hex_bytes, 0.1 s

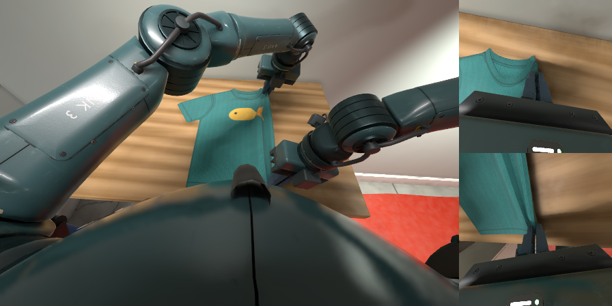R 106 365 166, -32 95 3, 95 32 -6, 5. L 128 362 503, -12 93 35, 98 16 -8, 5. Base. Head 5 56. Camera 1172, 0 83 56, 100 0 0

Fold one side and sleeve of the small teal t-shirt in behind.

8008178067F6802802F187FC81C8067F97FA7FDEFF800800800800800
